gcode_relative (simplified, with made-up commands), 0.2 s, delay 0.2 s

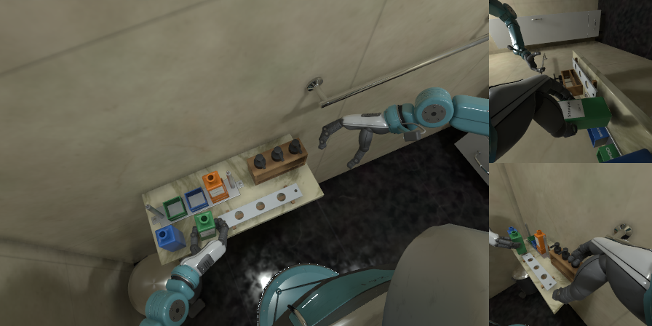R 391 -189 186, -25 59 -77, 92 38 0, 67, tips 15 6 124, 21 88 125, 4 88 125. L 392 187 83, 80 -13 -58, 7 99 -12, 39, tips -1 -19 122, 22 -71 125, 5 -75 126. Base. Camera 192 111 859, 39 -11 -92, -44 -90 -7

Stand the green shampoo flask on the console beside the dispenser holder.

T1 G91 G1 X0.0 Y0.0 Z0.0 A0.0 B0.0 C0.0 S66.9
T2 G91 G1 X1.3 Y1.7 Z-2.5 A-2.7 B0.7 C0.6 S23.6
